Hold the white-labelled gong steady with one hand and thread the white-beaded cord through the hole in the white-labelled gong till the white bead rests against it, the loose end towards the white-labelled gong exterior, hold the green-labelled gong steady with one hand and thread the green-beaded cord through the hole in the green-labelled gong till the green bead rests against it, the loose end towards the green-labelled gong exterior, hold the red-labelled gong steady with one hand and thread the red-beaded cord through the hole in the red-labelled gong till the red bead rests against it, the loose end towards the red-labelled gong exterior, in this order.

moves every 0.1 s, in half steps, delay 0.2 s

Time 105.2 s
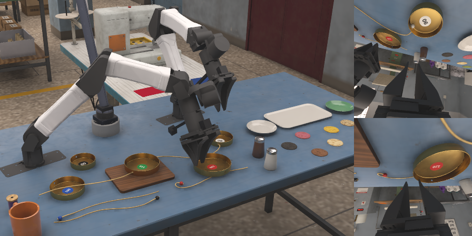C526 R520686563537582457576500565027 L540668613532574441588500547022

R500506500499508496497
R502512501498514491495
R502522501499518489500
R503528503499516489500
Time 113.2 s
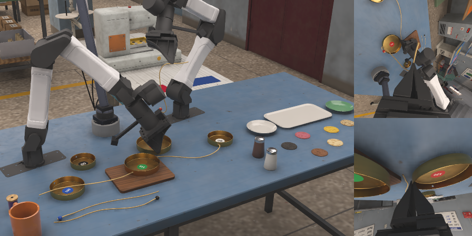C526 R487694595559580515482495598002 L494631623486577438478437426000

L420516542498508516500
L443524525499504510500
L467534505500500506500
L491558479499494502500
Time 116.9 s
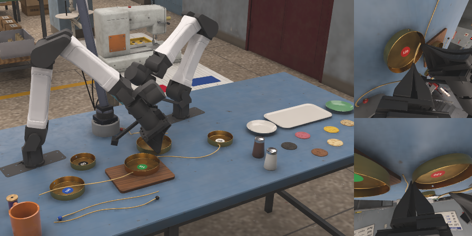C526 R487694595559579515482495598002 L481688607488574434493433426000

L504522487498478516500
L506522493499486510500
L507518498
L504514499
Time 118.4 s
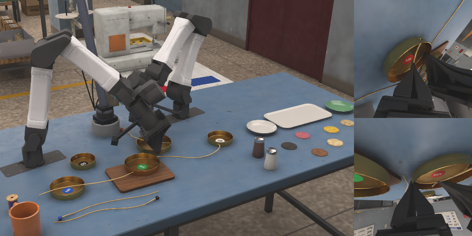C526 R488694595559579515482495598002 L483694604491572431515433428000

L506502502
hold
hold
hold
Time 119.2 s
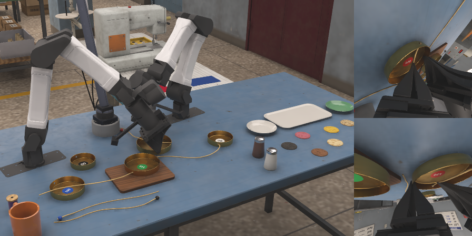C526 R488694595559579515482495598002 L485694605491572431516433428000

L531500500
L531500500
L527500501
L521500500
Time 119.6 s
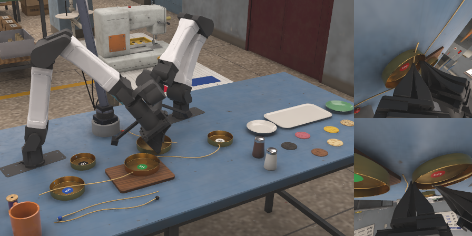C526 R488694595559579515482495598002 L490694605490572431516433428000

hold
hold
hold
hold
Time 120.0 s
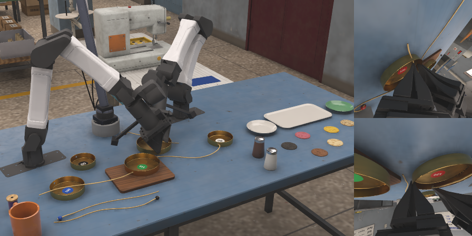C526 R488694595559579515482495598002 L493694604490572431516433428000

hold
L502500501501500498512
L502498501
L501492502500500500500
L499484504
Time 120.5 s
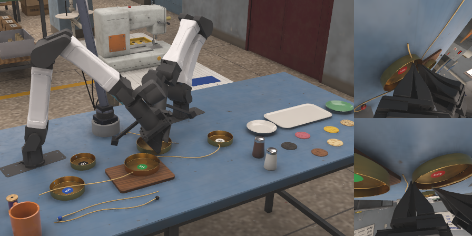C526 R488694595559579515482495598002 L493694604490572431516433427005

L504474509505500505500
L511468513509498511500
L523472513520496524500
L537480510531494536500
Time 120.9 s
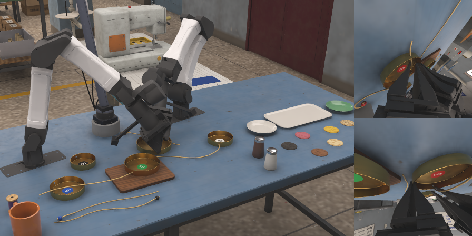C526 R488694595559579515482495598002 L494692605489573432517434427012

L546488507539492546500
L549494503543490554509
L541500495542490558500
L529504487539492555506
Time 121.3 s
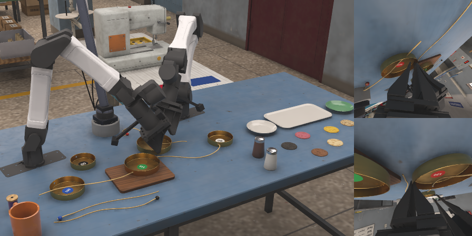C526 R488694595559579515482495598002 L500688608476581446531454417012

L519506485531494544500
L514506487524496532500
L508504492514498518500
hold
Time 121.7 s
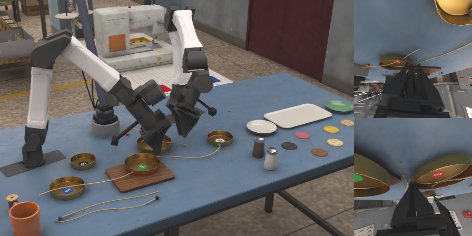C526 R488694595559579515482495598002 L506688606451580466546491412025

L501500498501500502500
hold
L498502499500502500500
L498506499501512496500
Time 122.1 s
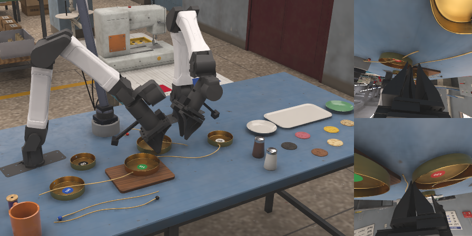C526 R488694595559579515482495598002 L507689605445578470548500412025

L498510499502524494500
L498516499503540490500
L498522499504550487500
L498526499504546487500
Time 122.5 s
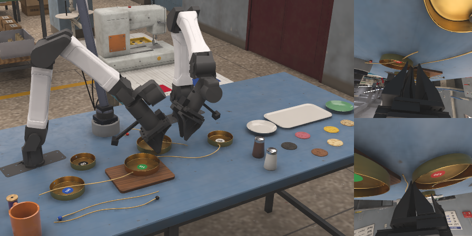C526 R488694595559579515482495598002 L506690605444579474541500409025

L498528499503536490500
L498524499502522494500
L499518498501510496497
hold
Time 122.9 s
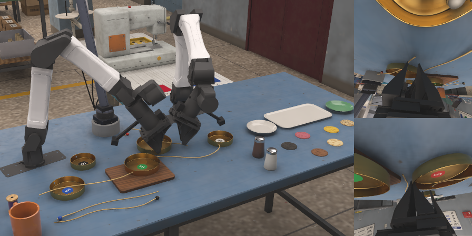C526 R488694595559579515482495598002 L506694605445583492514500401025

L501506498500502500479
L500502500
hold
hold
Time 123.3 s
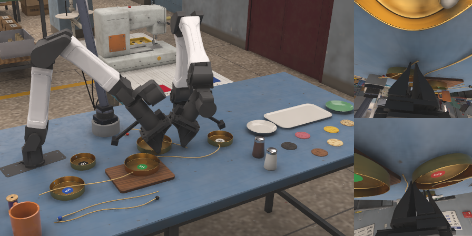C526 R488694595559579515482495598002 L506696605446584495510500400002

hold
hold
hold
hold
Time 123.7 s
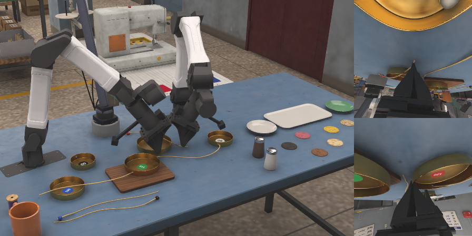C526 R488694595559579515482495598002 L506697605446584495509500400000

hold
hold
hold
hold
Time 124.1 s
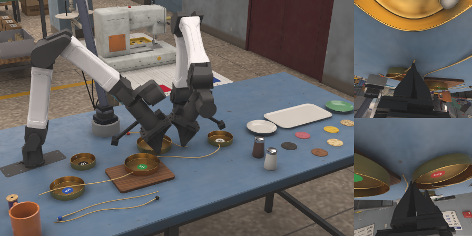C526 R488694595559579515482495598002 L506697605446584495509500400000

hold
hold
hold
hold
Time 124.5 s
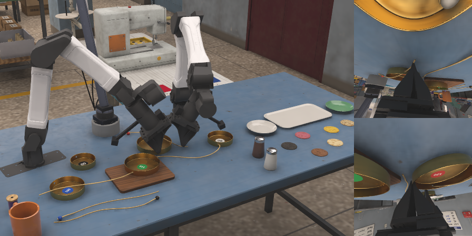C526 R488694595559579515482495598002 L506697605446584495509500400000

hold
hold
hold
hold
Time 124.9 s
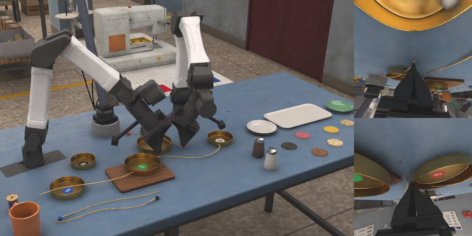C526 R488694595559579515482495598002 L506697605446584495509500400000

hold
hold
hold
hold
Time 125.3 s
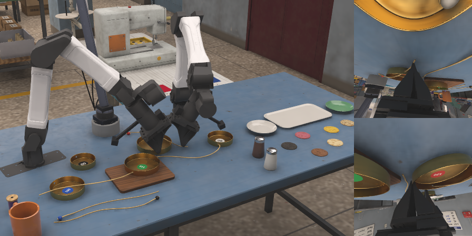C526 R488694595559579515482495598002 L506697605446584495509500400000

hold
L505496505
L509490511
L515484521
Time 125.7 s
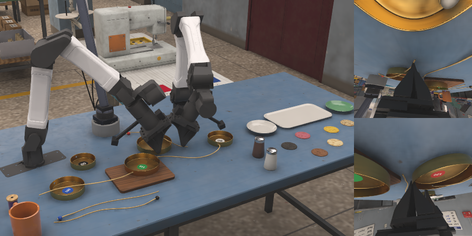C526 R488694595559579515482495598002 L506697605446584495509500400000

L523478529501496498500
L531472538501486498500
L539466546501476496500
L547464555504462495500
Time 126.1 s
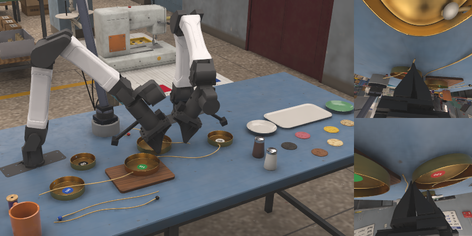C526 R488694595559579515482495598002 L508694608446584495509500400000

L555462563504448493500
L561466563506438493500
L566474560506434493500
L570484555506432493500
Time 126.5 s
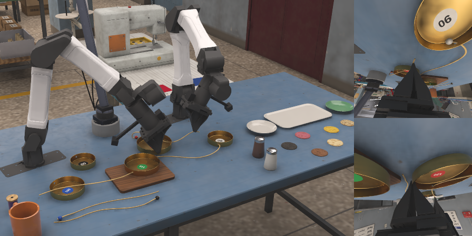C526 R488694595559579515482495598002 L517687618452586484533501406000

L573492552506432493500
L571500549508436494500
L566504546505446495500
L563508543504460495500
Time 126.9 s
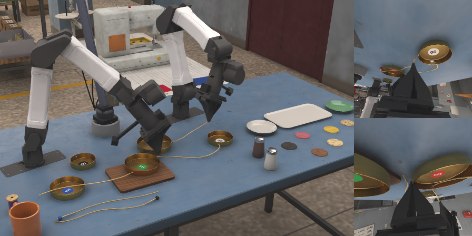C526 R488694595559579515482495598002 L531684628467589468570501429000

L561508540503476497500
L558510537
L553510534500496500500
L539510525
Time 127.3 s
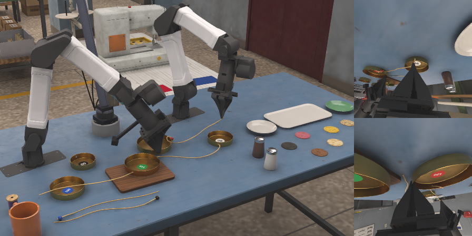C526 R488694595559579515482495598002 L543685636479591463587500451000

L528506518
L516504509
hold
hold
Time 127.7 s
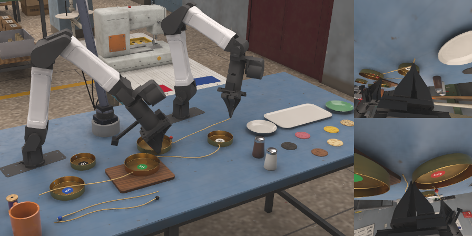C526 R488694595559579515482495598002 L550686641479590463588501453000

hold
hold
hold
hold
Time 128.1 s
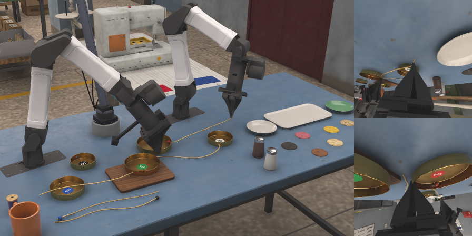C526 R488694595559579515482495598002 L551687641479590463588501453000

hold
hold
hold
hold
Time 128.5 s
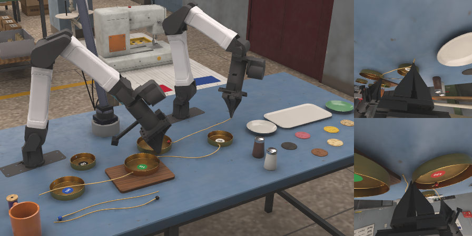C526 R488694595559579515482495598002 L551687641479590463588501453000

hold
hold
hold
hold
hold
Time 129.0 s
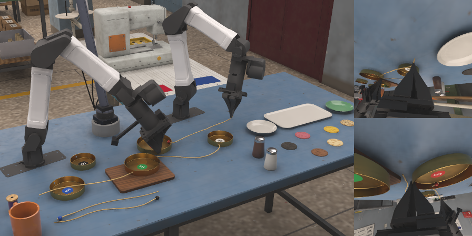C526 R488694595559579515482495598002 L551687641479590463588501453000

hold
L508504502
L512510503
L515518506
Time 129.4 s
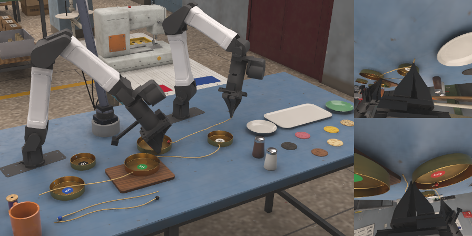C526 R488694595559579515482495598002 L551687641479590463588501453000

L516522511500500500500
L516522511
L514518508
hold
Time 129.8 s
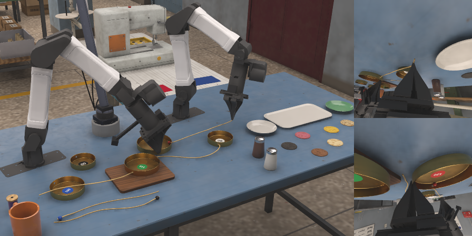C526 R488694595559579515482495598002 L552690642478590463588502453000

hold
L510502501
hold
hold
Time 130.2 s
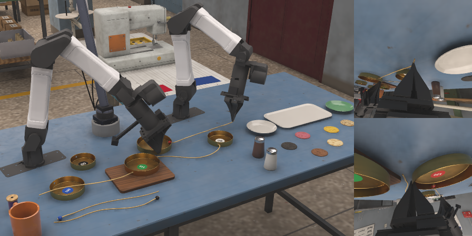C526 R488694595559579515482495598002 L553691643477590463588503454000

R499502502502506499500 L502500501501498498500
R496500501502514499500 L494500500500496500500
R487498501502524501500 L489500501500492500500
R481498501504532501500 L487502503501490498500
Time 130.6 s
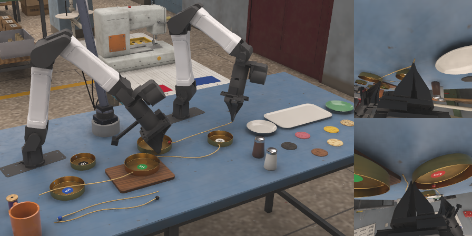C526 R488693595560579514484495599002 L552691643477590462589504454000

R477498502504540501500 L484504504501488498500
R476498504502544501500 L481506503501486498500
R477500506502544501500 L479506502501486498500
R481502507502540499500 L479504502501486498500
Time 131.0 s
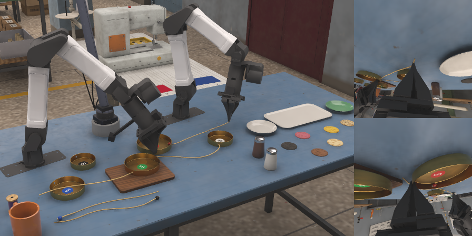C526 R484693594561579501506494600002 L549692644479590461592504460000

R486504506501532498500 L482502503501488498500
R489504503500524500500 L487502503501492498514
R491504504
hold
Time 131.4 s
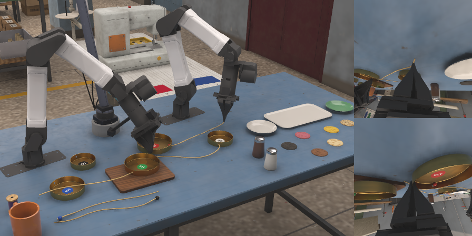C526 R481693595561578486530495595002 L544693644483590460595504468000

R496504505
L502500501500500500510
hold
L502498501
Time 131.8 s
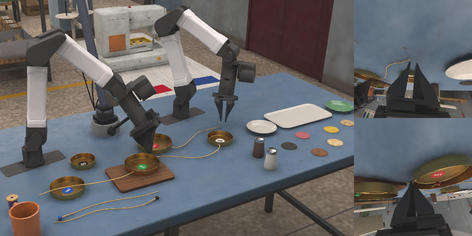C526 R481693595560578483533495594002 L544693644484590460595504469023

L507488504
L510476507
L510464509
L508458508
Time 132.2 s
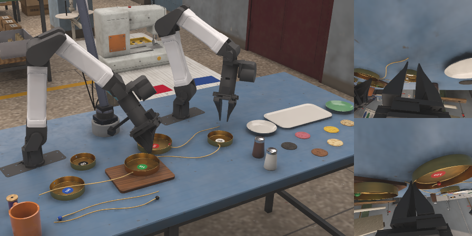C526 R481693595560578483533495594002 L545691645484590460595503469024

L505468505
hold
L501496502
hold
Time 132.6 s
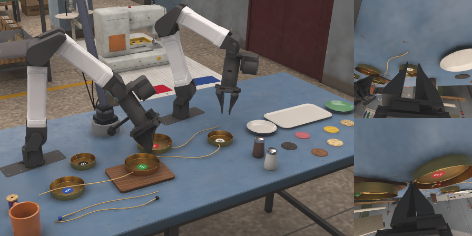C526 R481693595560578483533495594002 L546685646483590459595504469024

L500500500
L490502497498510499500
L479508492496522499497
L463514483496540501500
L450520478493552502500
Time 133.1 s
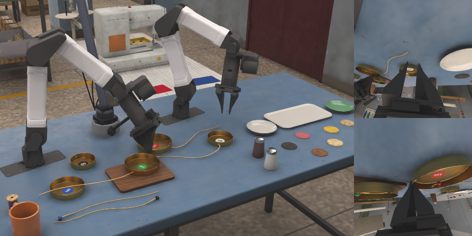C526 R481693595560578483533495594002 L546685646483590459595503468024

L442520475491558502500
L444520476491556502500
L453516481494548500500
L466512486496536501500
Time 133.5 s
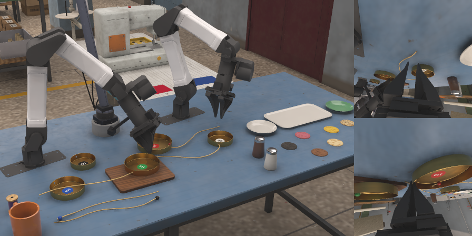C526 R481693595560578483533495594002 L537688642470588463581502441021

L479506492
L490502497500508500500
hold
hold
